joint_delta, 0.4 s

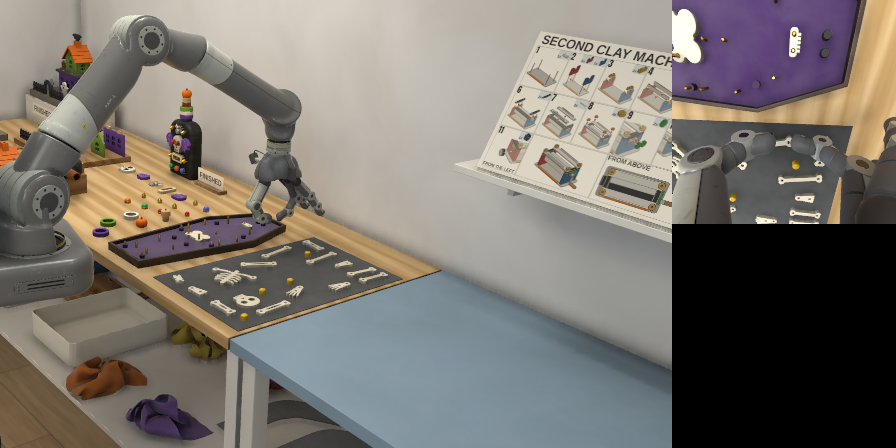R joints -21 37 -15 85 -9 70 -26, 663 116 68, -1 0 -100, 98 19 -1, 17, tips 0 -22 158, 30 124 157, 0 18 160, -30 124 157. Torso joints 646. Base. Camera -276 -1666 786, 50 80 -34, 86 -51 7

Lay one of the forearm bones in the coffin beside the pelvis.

R570622500304487587433499t500501499i500500501m500500500r500500501 B500500500
